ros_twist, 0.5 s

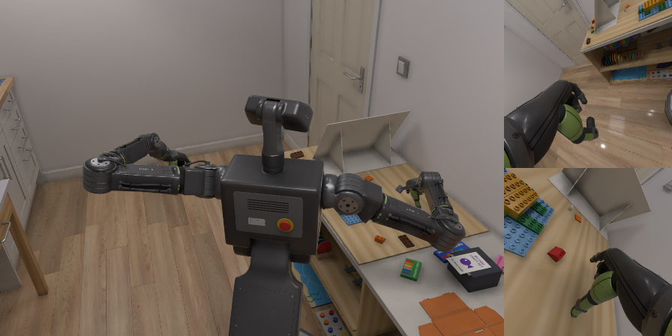R 488 -480 74, 16 -15 -98, 94 31 11, 72, tips 15 -12 123, 15 105 124, 6 43 74, -10 40 66, -22 39 60. L 279 423 231, 1 0 -100, -92 39 -1, 18, tips 17 -24 106, 17 -70 108, 7 -44 74, -10 -40 66, -21 -39 59. Base. Camera -1010 -209 1118, 82 22 -52, 23 -97 -5

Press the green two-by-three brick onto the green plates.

right_twist: {linear: {x: -0.088, y: -0.183, z: -0.001}, angular: {x: -0.29, y: 0.04, z: -0.16}}
right_gripper: {position: 0.072}
right_thumb: {thumb_x: 0.000, thumb_y: 0.000, thumb_z: 0.000}
right_index: {index_x: 0.000, index_y: 0.000, index_z: 0.000}
right_middle: {middle_x: 0.000, middle_y: 0.000, middle_z: 0.000}
right_ring: {ring_x: 0.000, ring_y: 0.000, ring_z: 0.000}
right_little: {little_x: 0.000, little_y: 0.000, little_z: 0.000}
left_twist: {linear: {x: -0.001, y: 0.000, z: 0.000}, angular: {x: 0.00, y: 0.00, z: 0.00}}
left_gripper: {position: 0.018}
left_thumb: {thumb_x: 0.000, thumb_y: 0.000, thumb_z: 0.000}
left_index: {index_x: 0.000, index_y: 0.000, index_z: 0.000}
left_middle: {middle_x: 0.000, middle_y: 0.000, middle_z: 0.000}
left_ring: {ring_x: 0.000, ring_y: 0.000, ring_z: 0.000}
left_little: {little_x: 0.000, little_y: 0.000, little_z: 0.000}
cmd_vel: {linear: {x: 0.000, y: 0.000}, angular: {z: 0.000}}
